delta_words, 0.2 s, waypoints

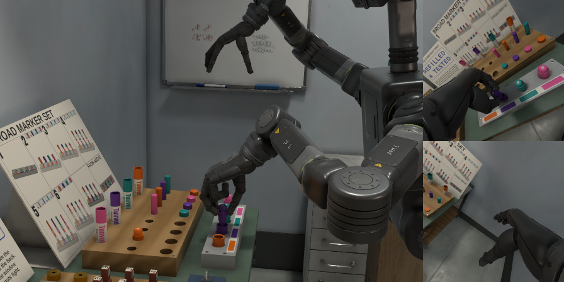R 57 188 1593, 0 100 0, -100 0 8, 96, tips 15 -12 123, 21 106 124, 4 106 125, -13 107 122, -28 104 102. L 36 435 1128, -2 100 2, 99 2 -14, 14, tips 15 -31 124, 25 -60 125, 7 -61 125, -10 -42 56, -22 -42 51. Base. Camera 481, 1 24 97, 100 -3 0

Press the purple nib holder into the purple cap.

R right 0 tipaway 0 L right 1 down 6 close 14t503474490i497514494m499513494r500500501l500500500 B500500500
